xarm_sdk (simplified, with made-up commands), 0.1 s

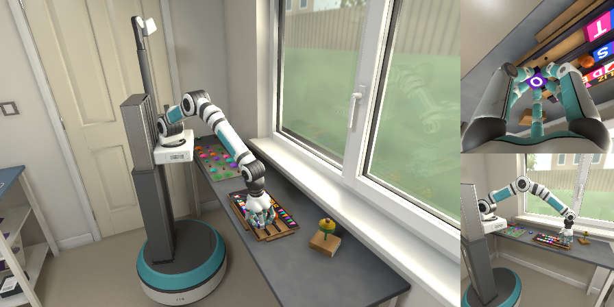R 448 -551 62, 12 4 -99, 96 26 13, 30, tips 0 -22 147, 22 -7 146, 13 19 147, -14 18 147, -22 -6 146. Base. Camera 274 -1388 776, 7 90 -42, 99 -10 -6
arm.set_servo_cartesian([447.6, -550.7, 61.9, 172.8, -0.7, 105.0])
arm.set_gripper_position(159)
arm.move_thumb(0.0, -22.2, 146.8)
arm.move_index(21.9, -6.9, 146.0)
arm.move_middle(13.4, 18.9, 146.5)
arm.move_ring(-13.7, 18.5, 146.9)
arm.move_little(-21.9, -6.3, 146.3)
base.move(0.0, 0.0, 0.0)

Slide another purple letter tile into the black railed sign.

arm.set_servo_cartesian([451.5, -569.6, 49.2, 172.9, -0.1, 104.6])
arm.set_gripper_position(79)
arm.move_thumb(0.0, -14.5, 143.6)
arm.move_index(13.9, -5.7, 142.2)
arm.move_middle(5.5, 10.8, 140.8)
arm.move_ring(-4.9, 9.4, 140.9)
arm.move_little(-13.8, -5.0, 142.1)
base.move(0.0, -0.1, 0.0)
